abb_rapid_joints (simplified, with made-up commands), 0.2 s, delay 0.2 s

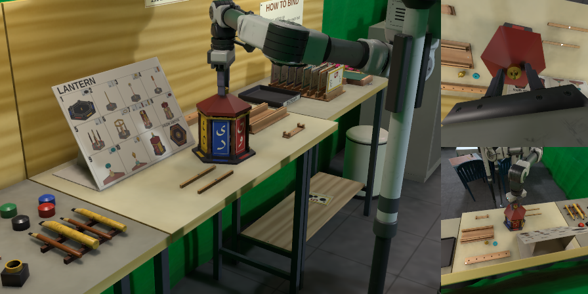R joints -85 102 87 100 -103 -92 -59, 660 283 206, -1 -1 -100, -69 73 0, 44. Torso joints 675. Base. Camera -686 1158 677, 78 -50 -38, -54 -84 0
MoveAbsJ [-85.0,102.3,86.6,99.8,-103.2,-91.6,-58.8], v10, fine, tool0;
g_MoveTo 43.6;
Set_torso [674.8];
Set_base [0.0,0.0,0.0];

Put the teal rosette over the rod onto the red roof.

MoveAbsJ [-83.1,105.7,84.5,95.5,-106.8,-94.1,-57.3], v150, fine, tool0;
g_MoveTo 57.6;
Set_torso [673.6];
Set_base [0.1,0.1,0.0];
